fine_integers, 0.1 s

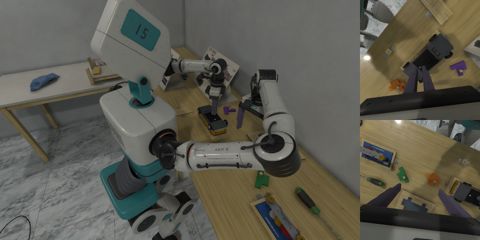R 401 -309 948, -1 -4 -100, 10 99 -4, 128. L 453 -46 894, 0 0 -100, 83 56 0, 15. Base. Camera -156 -571 1506, 44 62 -65, 79 -61 -5
40104,-30926,94786,-1645,-31279,592,12800,45269,-4616,89428,14758,27706,-27,1487,0,0,0

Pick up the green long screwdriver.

40470,-35176,94873,-6376,-30533,2390,8800,42693,-1108,92828,14782,27731,-23,1487,16,10,2
